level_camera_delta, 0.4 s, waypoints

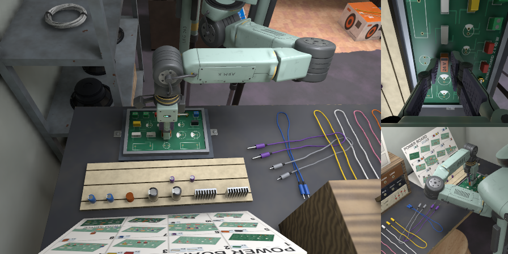R -29 649 459, -2 100 0, -7 0 100, 22. Base. Camera 694, 5 81 59, 100 -6 0

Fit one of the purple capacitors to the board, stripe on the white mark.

R504482492500500500500 B500500500
